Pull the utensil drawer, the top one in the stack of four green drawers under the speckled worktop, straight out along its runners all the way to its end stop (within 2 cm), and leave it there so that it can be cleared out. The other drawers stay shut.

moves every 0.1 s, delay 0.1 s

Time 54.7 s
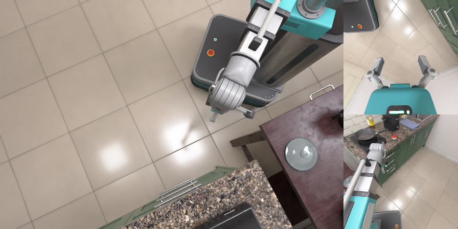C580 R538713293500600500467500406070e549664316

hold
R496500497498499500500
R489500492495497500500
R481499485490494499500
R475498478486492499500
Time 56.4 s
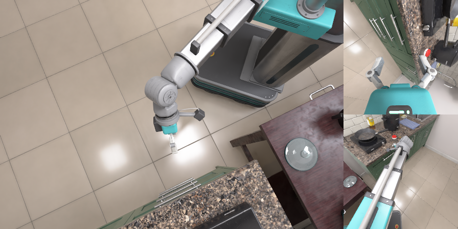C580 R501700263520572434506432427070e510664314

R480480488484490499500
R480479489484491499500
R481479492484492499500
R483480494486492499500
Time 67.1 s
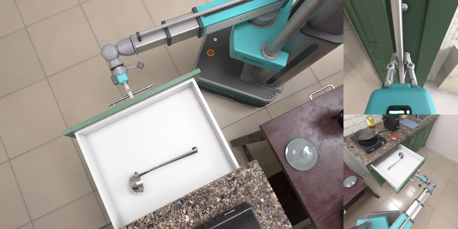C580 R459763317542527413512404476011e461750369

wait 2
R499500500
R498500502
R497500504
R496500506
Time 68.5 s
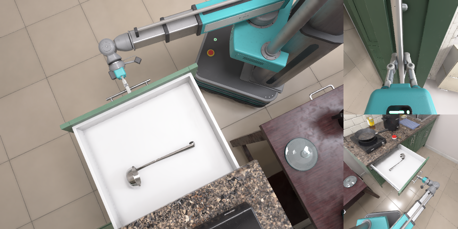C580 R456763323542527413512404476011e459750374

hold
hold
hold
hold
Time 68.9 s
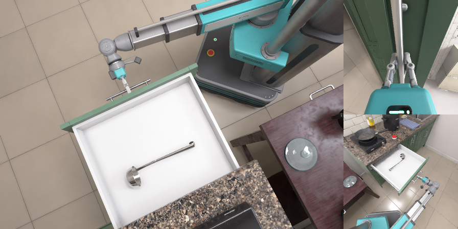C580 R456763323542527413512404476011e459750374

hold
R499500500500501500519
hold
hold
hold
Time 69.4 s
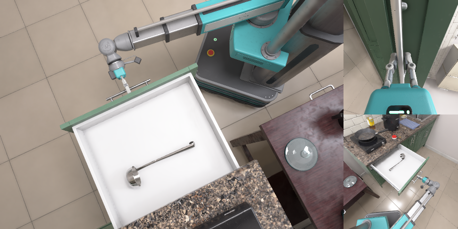C580 R456763323541527413512404476017e459750374

hold
hold
R498500505500500500540
R494500513
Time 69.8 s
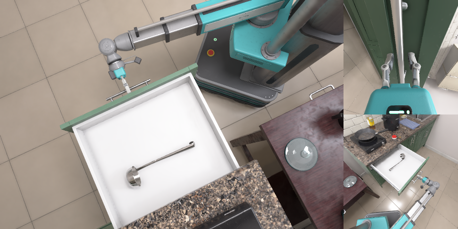C580 R456763323541527413512404476030e459750374

R489499524
R484499533
R482500537
R483500535
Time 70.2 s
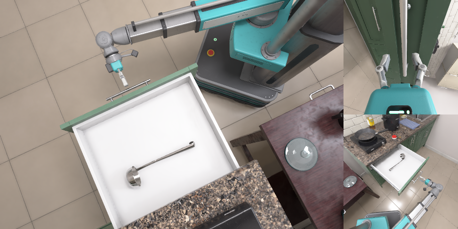C580 R452763333541527413512404476051e456750382

R487500527
R492500518
R495500509
hold
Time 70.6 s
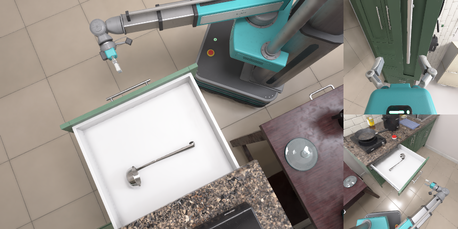C580 R446763345541527413512404476070e450750392

R500500500
hold
hold
hold
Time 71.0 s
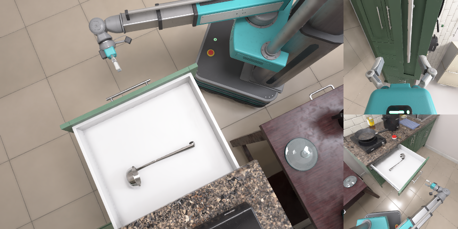C580 R445763346541527413512404476070e450750393

hold
hold
hold
hold
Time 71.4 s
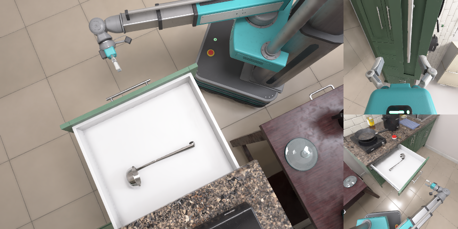C580 R445763346541527413512404476070e450750393

hold
hold
hold
hold
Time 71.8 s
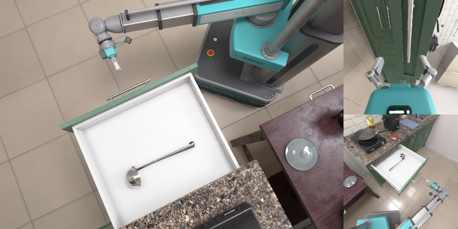C580 R445763346541527413512404476070e450750393

done
